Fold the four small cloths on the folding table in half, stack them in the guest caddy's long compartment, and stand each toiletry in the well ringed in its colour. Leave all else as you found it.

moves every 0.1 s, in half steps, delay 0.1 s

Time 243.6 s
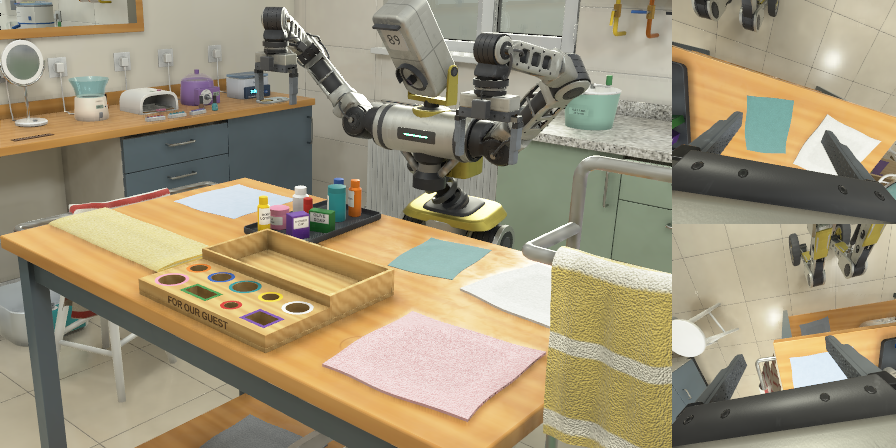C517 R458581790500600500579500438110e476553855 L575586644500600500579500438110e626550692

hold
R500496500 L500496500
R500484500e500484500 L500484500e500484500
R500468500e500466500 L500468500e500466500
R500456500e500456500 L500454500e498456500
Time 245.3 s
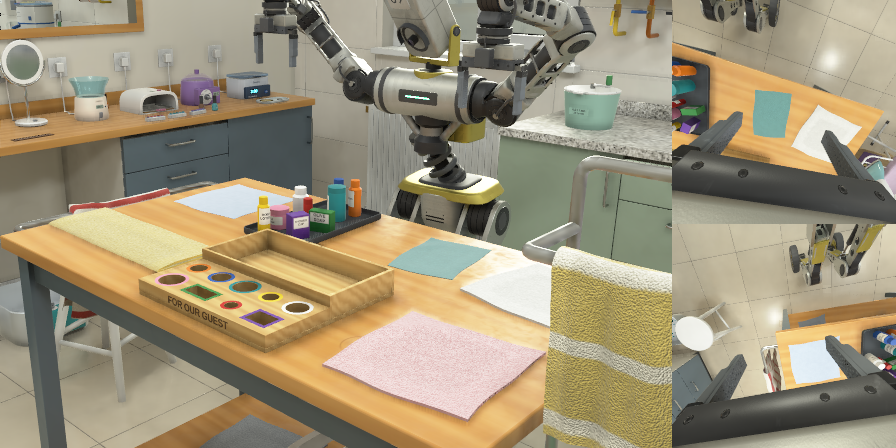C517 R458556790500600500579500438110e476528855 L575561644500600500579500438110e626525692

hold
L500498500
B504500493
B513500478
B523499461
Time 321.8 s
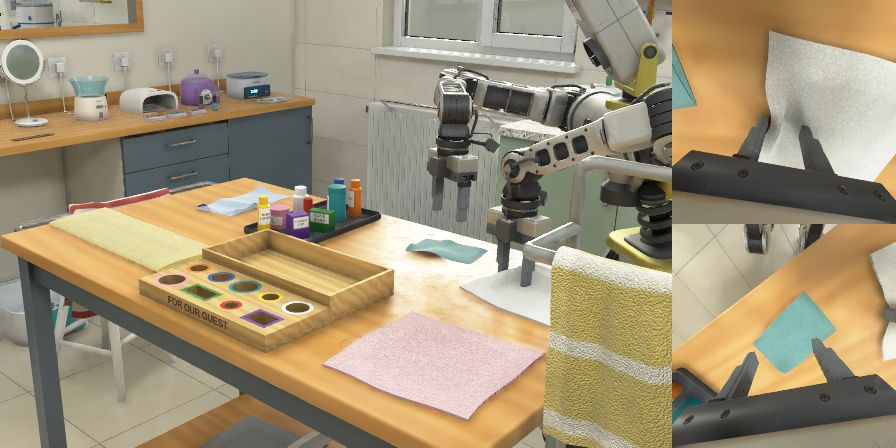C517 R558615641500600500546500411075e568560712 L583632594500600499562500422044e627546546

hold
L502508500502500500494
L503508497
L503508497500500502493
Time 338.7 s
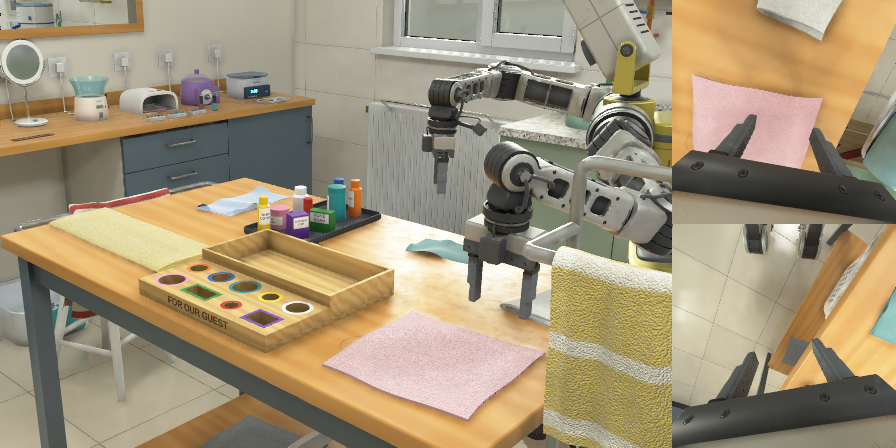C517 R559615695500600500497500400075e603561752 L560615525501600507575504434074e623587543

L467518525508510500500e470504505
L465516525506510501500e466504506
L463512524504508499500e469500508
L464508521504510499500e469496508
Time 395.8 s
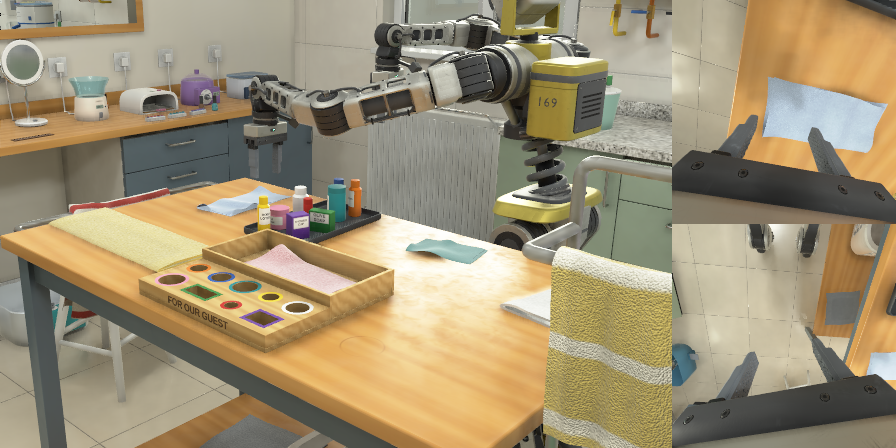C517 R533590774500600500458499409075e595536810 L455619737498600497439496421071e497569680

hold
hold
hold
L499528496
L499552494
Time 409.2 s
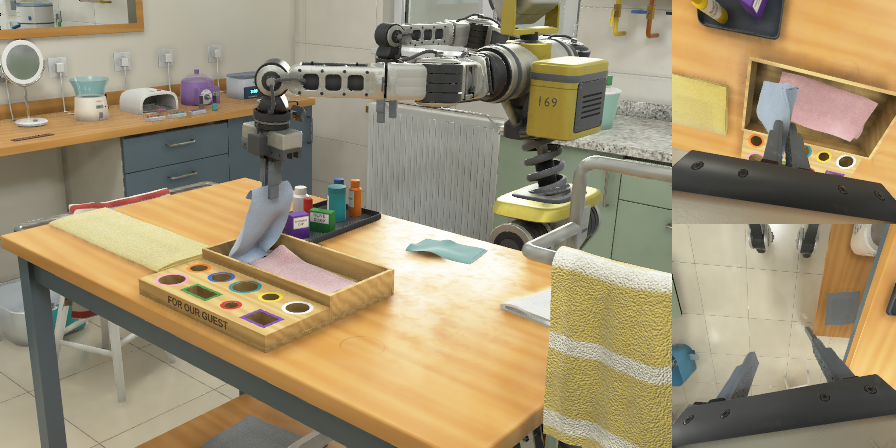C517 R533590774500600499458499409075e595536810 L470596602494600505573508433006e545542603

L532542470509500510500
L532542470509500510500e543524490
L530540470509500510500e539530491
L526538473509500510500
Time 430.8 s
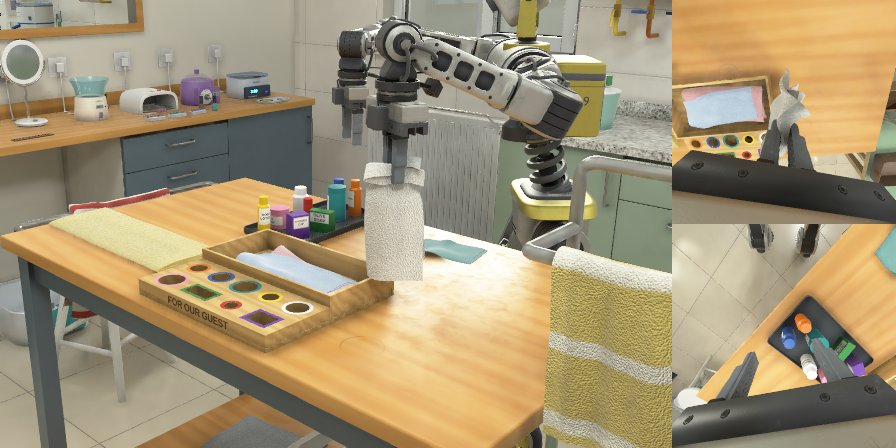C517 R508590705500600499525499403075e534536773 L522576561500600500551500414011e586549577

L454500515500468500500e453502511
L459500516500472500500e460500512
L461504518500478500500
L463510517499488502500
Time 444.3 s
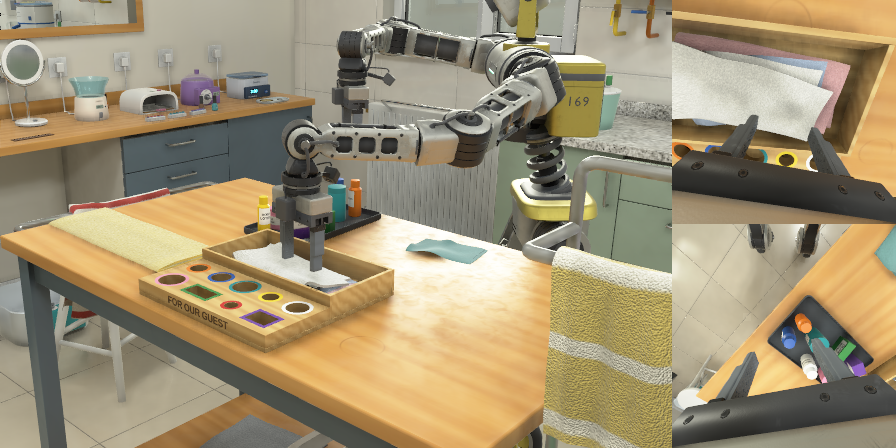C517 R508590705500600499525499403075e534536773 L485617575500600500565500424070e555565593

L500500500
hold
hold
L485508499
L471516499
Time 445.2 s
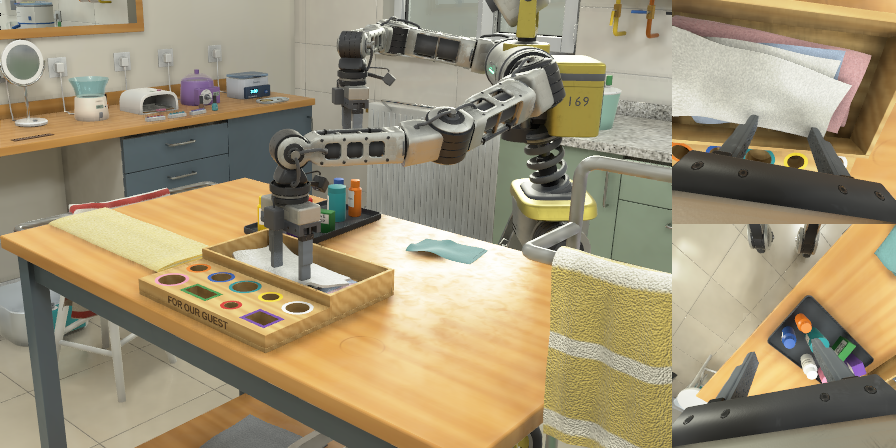C517 R508590705500600499525499403075e534536773 L480622575500600500565500424070e548565599

L502510508500498500500
L506504515500496500500
L509502518500494500500
L508502517
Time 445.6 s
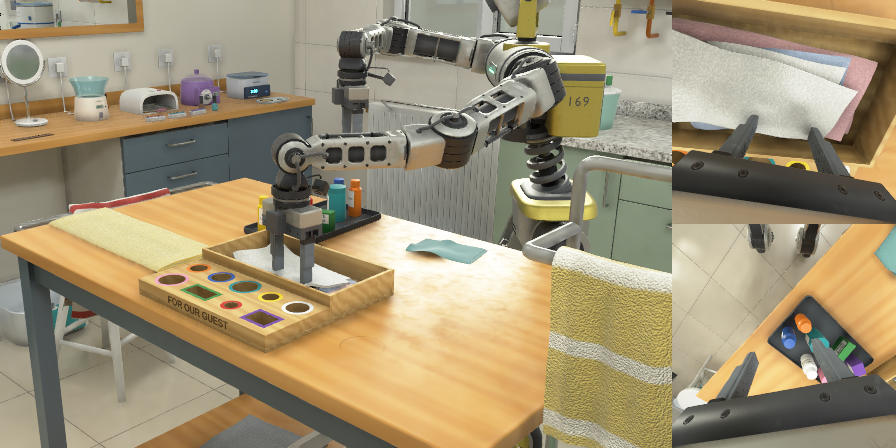C517 R508590705500600499525499403075e534536773 L481624578500600499566500425070e550566598

L505500511500498500500
hold
hold
hold
hold
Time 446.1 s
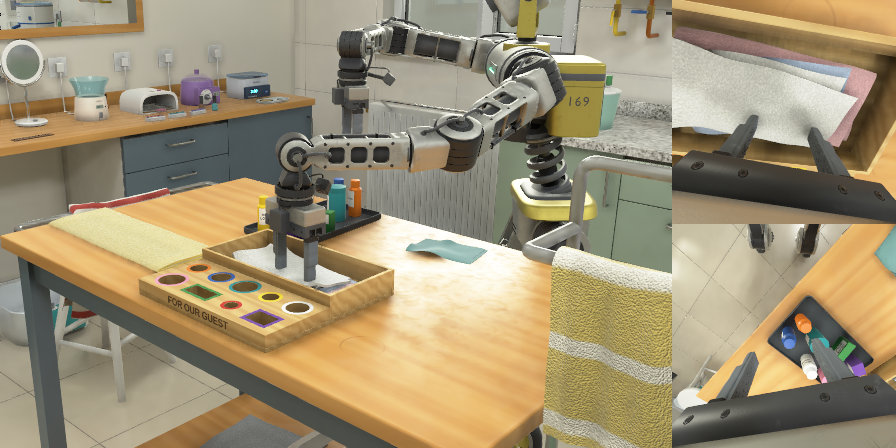C517 R508590705500600499525499403075e534536773 L482624579500600499568500426070e552567597

L499502506500498500500
L501504512500494500500
L502504516500492500500
L500504518500490500500
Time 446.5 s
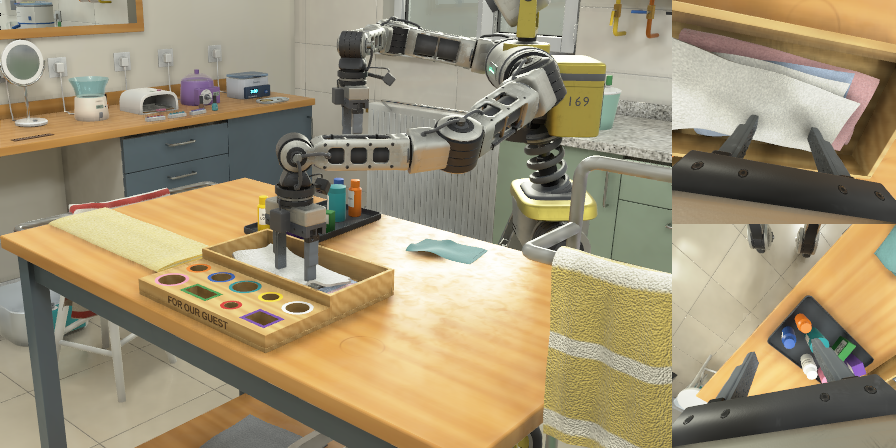C517 R508590705500600499525499403075e534536773 L482624581500600499570500428070e552568596

L500502518500490500500
L500500516500490500500
L500500508
hold
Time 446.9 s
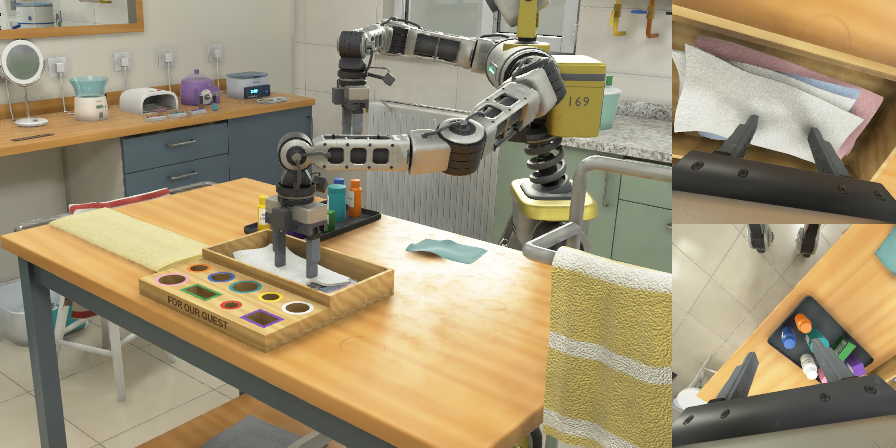C517 R508590705500600499525499403075e534536773 L482624585499600499575500434070e553569596

hold
L505488503502496501503
L510476506502490501505
L522478507502488501500
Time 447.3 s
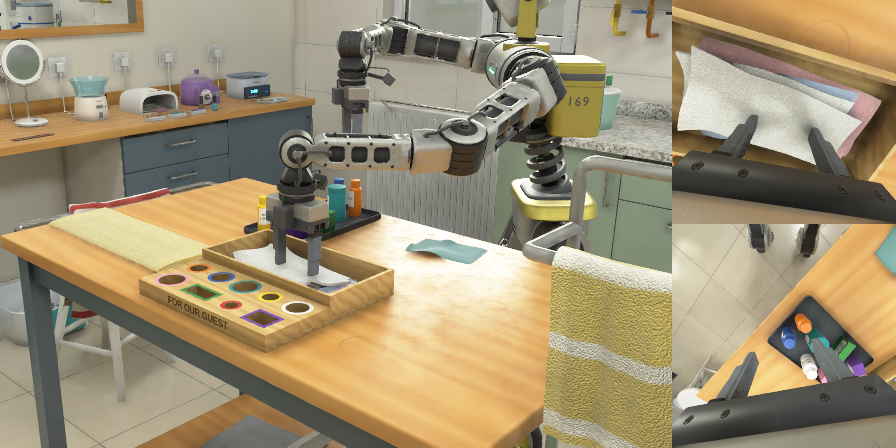C517 R508590705500600499525499403075e534536773 L482623585499600500576501435075e554569595

L532488513502490501503
L538496513500490502500
L536502514501490504500e546494470
L530510513503488503500e536492477
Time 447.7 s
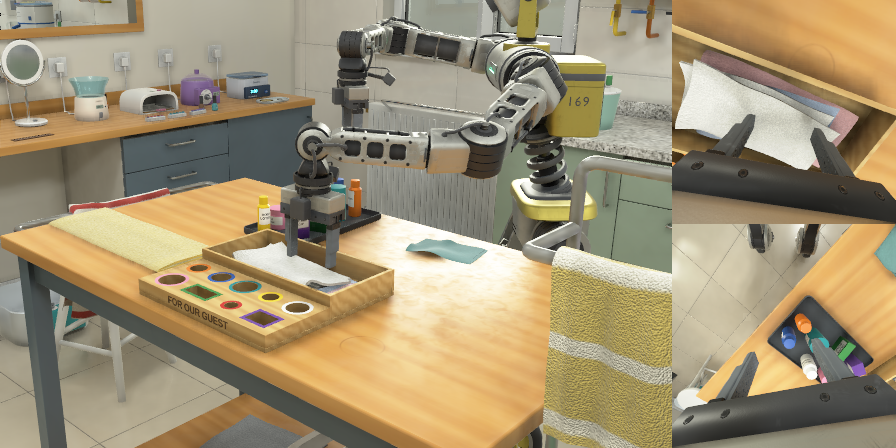C517 R508590705500600499525499403075e534536773 L489620588498600500581502441078e562569590

L521516511502490501500
L512520507502494500500
L505522503502498500503
L500520500
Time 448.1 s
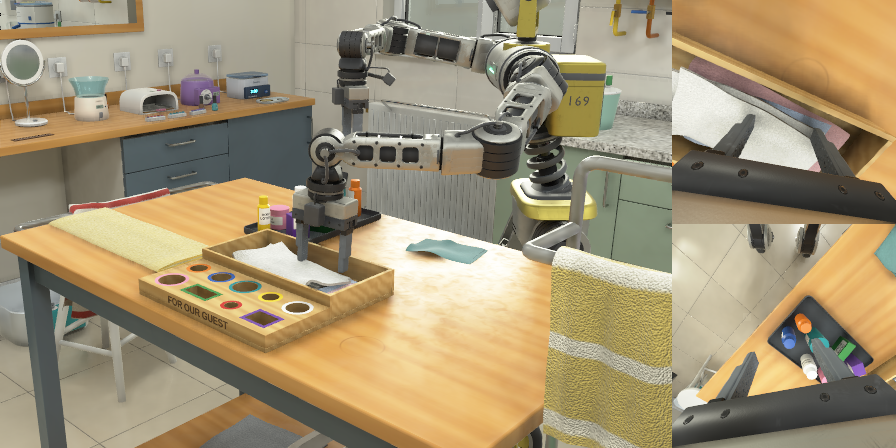C517 R508590705500600499525499403075e534536773 L494624590496600502585504447079e568568586

L498514500
L498508500500500500497
L500504500
hold
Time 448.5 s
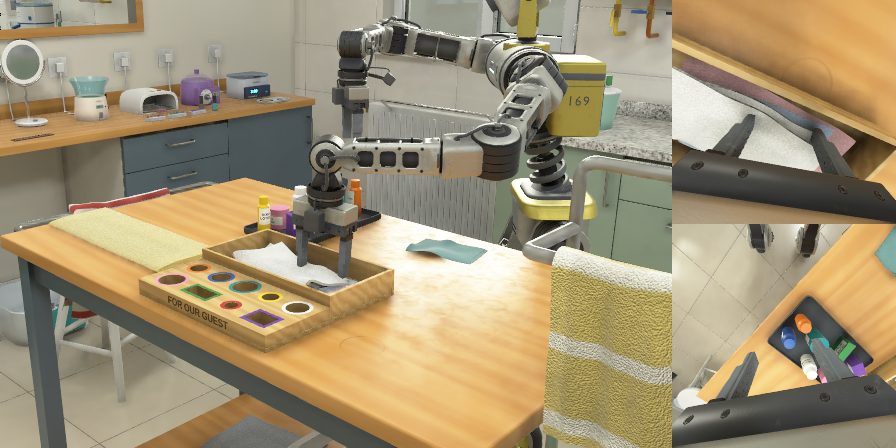C517 R508590705500600499525499403075e534536773 L493626590496600502585505447078e568569586

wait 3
L498502500500500500507
L496502501500500500512
L495502503
L495502503500500500505
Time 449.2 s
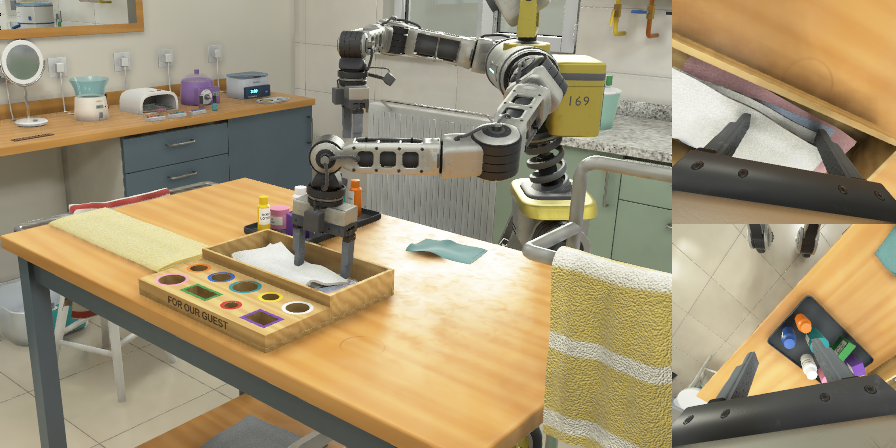C517 R508590705500600499525499403075e534536773 L493626590495600502585505447090e568569587

L493502504
L493502504500500498506
L495502503
L495502503
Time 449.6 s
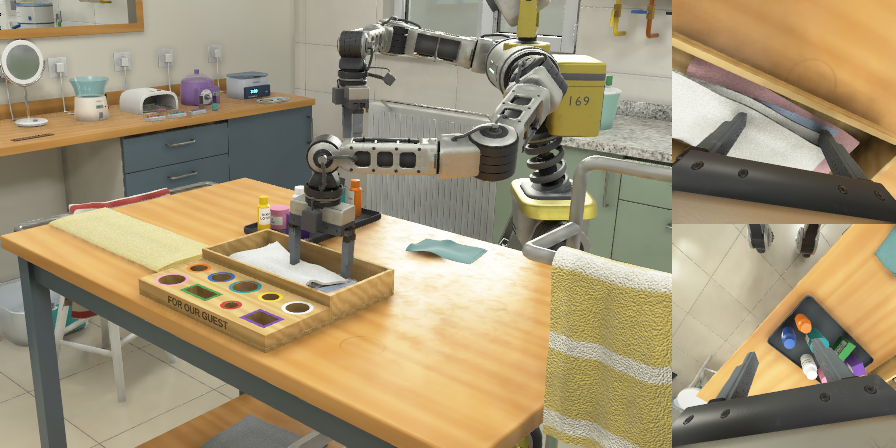C517 R508590705500600499525499403075e534536773 L492626591496600502585504447100e566569587

hold
hold
hold
L497502503500500500506
L495502503
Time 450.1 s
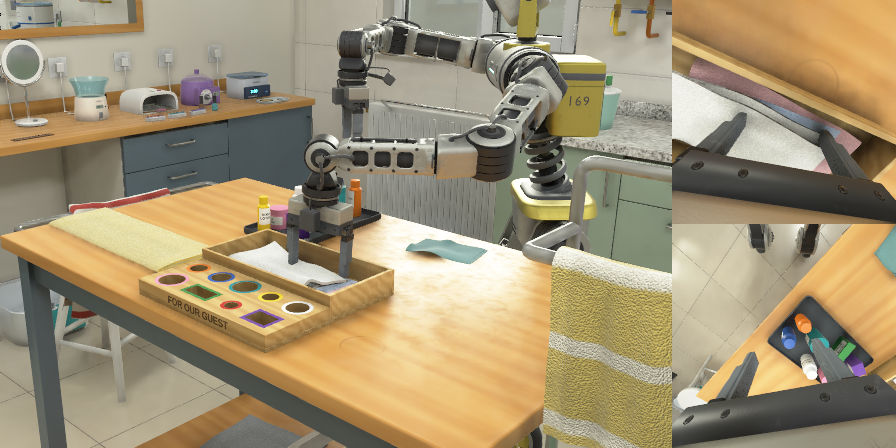C517 R508590705500600499525499403075e534536773 L492626591496600502585504447100e566570588

L495496503
L498488500
L500474500
L500464500
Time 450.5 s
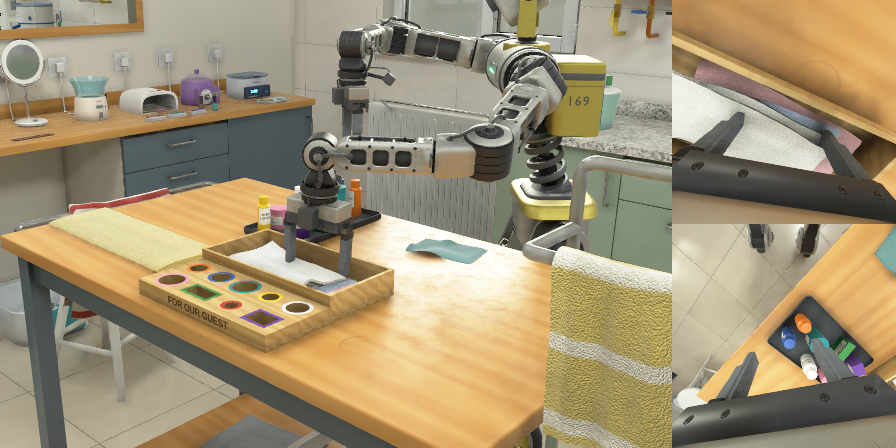C517 R508590705500600499525499403075e534536773 L491625592496600502585504447106e565570588

L500476500
L500492500
hold
hold
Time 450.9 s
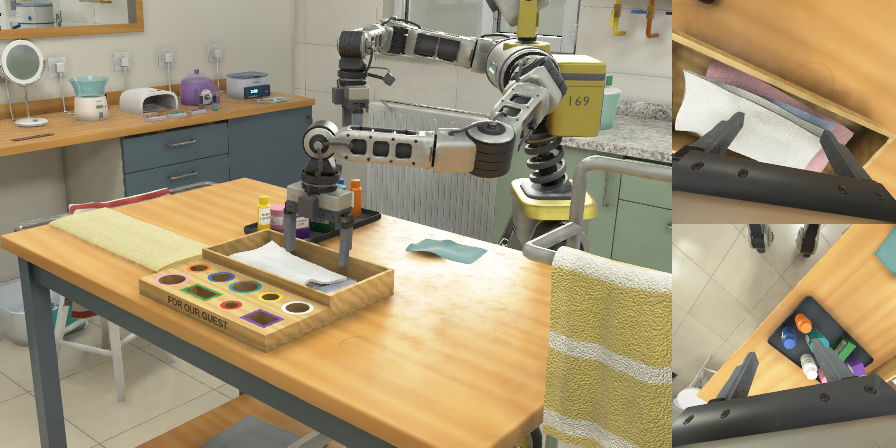C517 R508590705500600499525499403075e534536773 L491620592496600502585504447106e565568588

L503474503
L508448508498500499500
L522448521
L537462534500500498491
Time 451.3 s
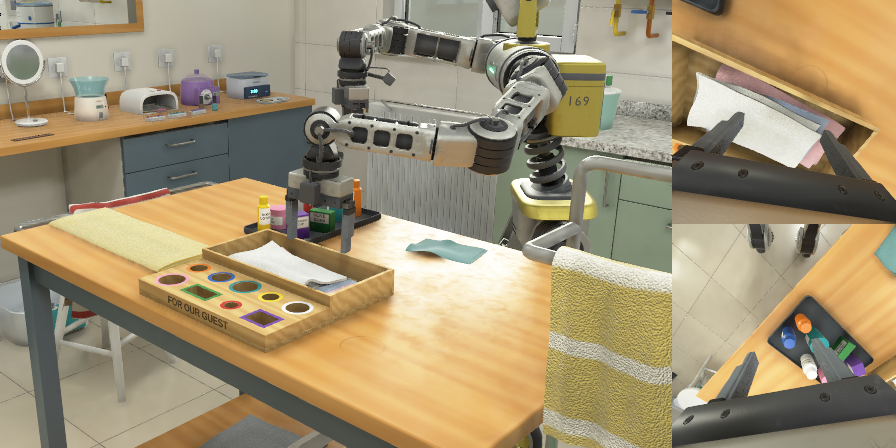C517 R508590705500600499525499403075e534536773 L492613593496600501585503447106e565566587

L548478546499500496500
L556492552499500496491
L559502556
L561508557500500498491
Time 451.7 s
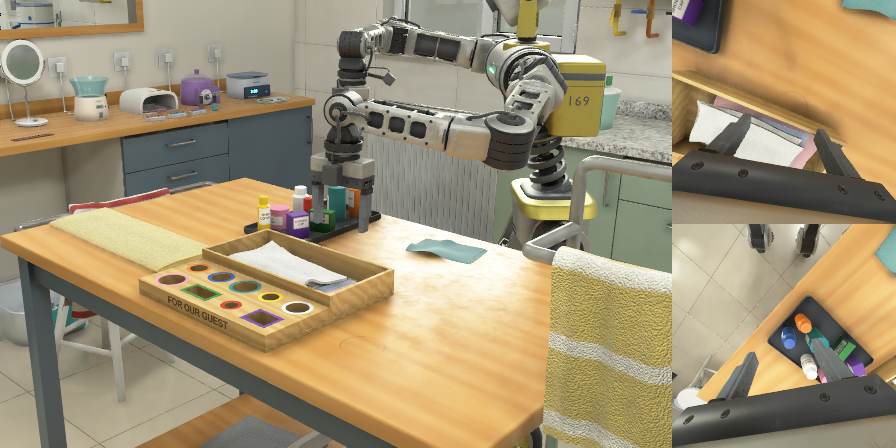C517 R508590705500600499525499403075e534536773 L503609604498600500585501447088e572564583

L561508557
L564508559501500498491
L564508559501500498500
L564508559499500496490
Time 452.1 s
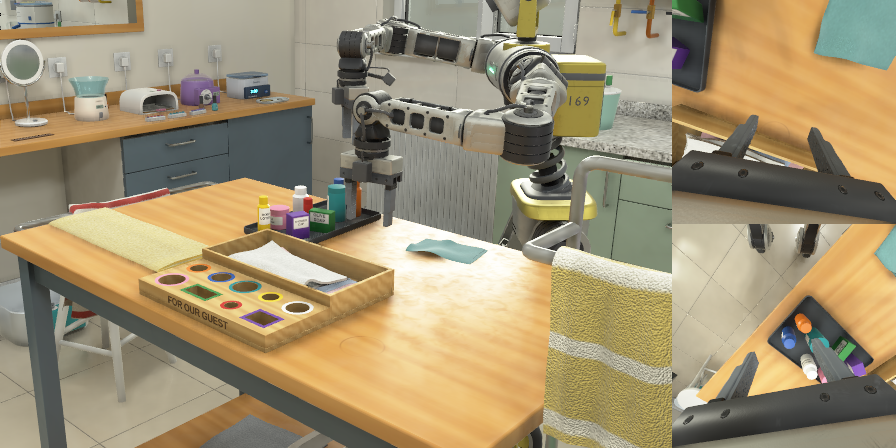C517 R508590705500600499525499403075e534536773 L517611617499600499585501447070e579561580

L561510557
L561514555500500498500
L558516554500500498500
L556518552
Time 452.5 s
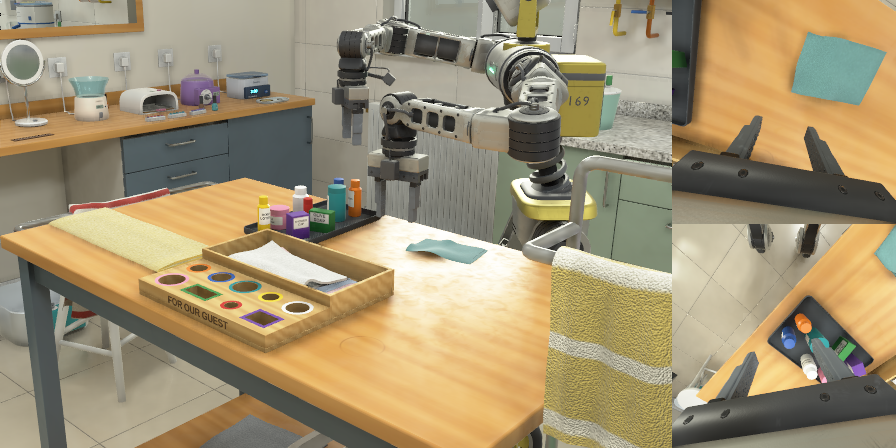C517 R508590705500600499525499403075e534536773 L531613629500600498585499447060e582559579

L553522549500500498500
L550528543499500496500
L540536536e489518507
L531540525500500498500
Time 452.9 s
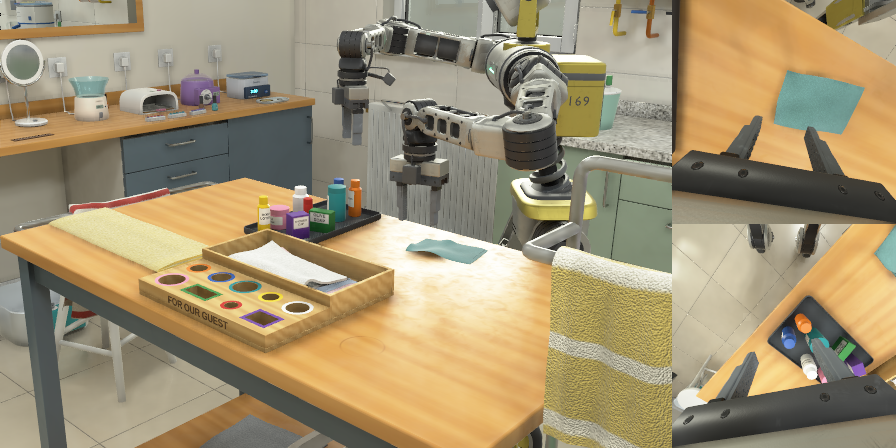C517 R508590705500600499525499403075e534536773 L542618638502600497585497448060e581563580

L515526513
hold
L500500500
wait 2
L501518498
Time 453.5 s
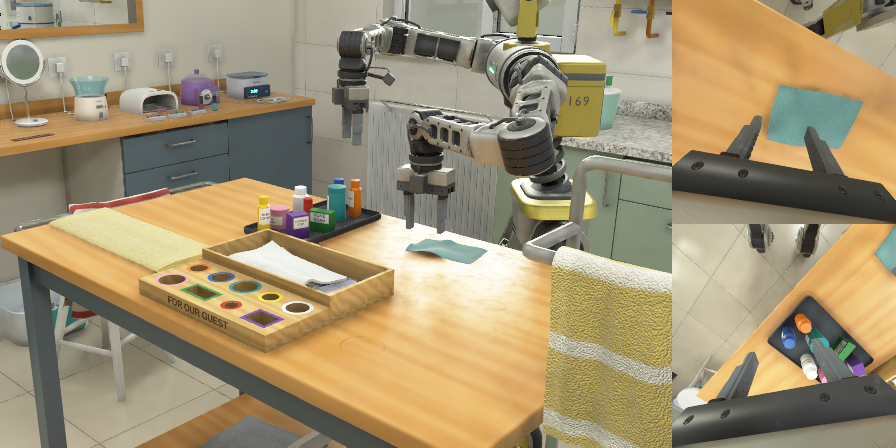C517 R508590705500600499525499403075e534536773 L546623642503600497585496448060e580565581

L503536497
L502538500
L502530500
L500520500
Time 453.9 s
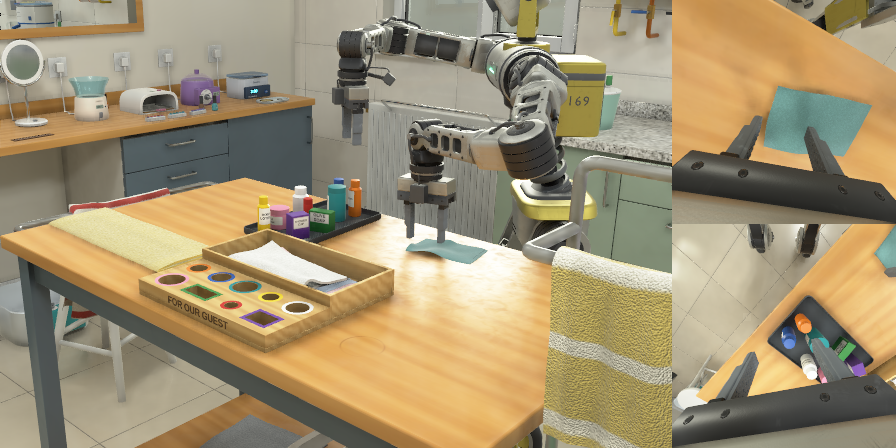C517 R508590705500600499525499403075e534536773 L546629642503600497585496448060e581567581

L500514500
L500510502
L500506502
hold
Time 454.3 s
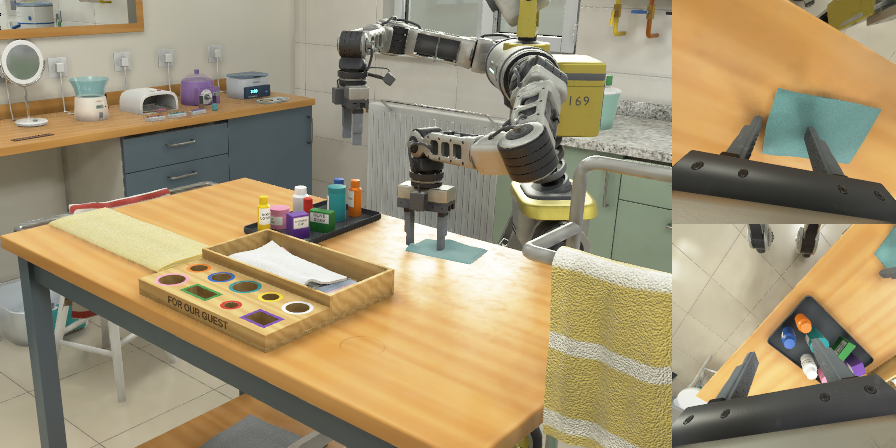C517 R508590705500600499525499403075e534536773 L546632641502600497585497448059e581568581

hold
L502506500500500498495
L506506499500500498489
L507506496
L509506496499500496490
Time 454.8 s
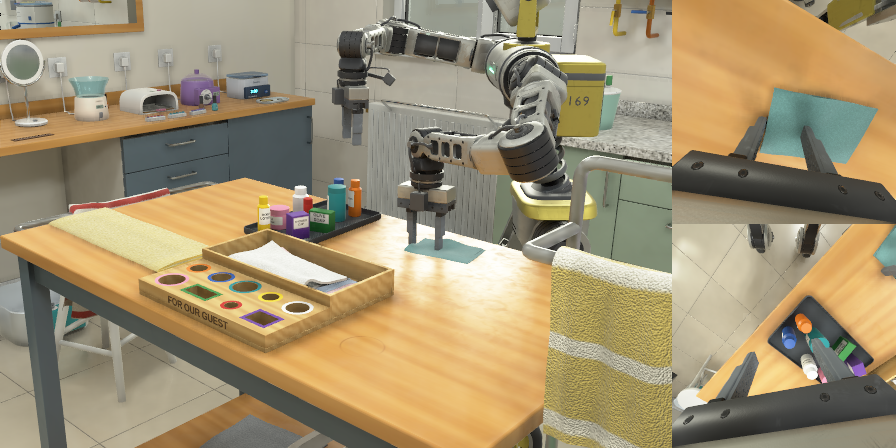C517 R508590705500600499525499403075e534536773 L546632641502600497585496448049e581568581

L511506495
L509506496500500498495
L511506493
L511506493497500497494
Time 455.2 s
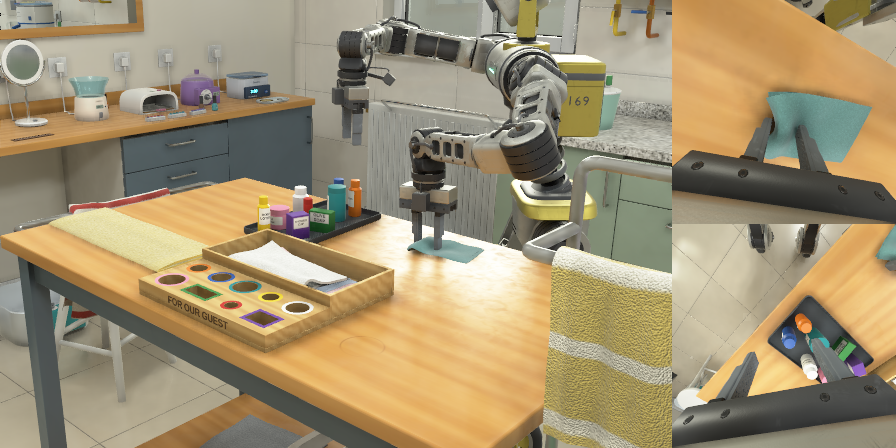C517 R508590705500600499525499403075e534536773 L548632641503600497585496448034e582567581

L509506494
L509506496499500496494
L511506493
L509506494497500495494
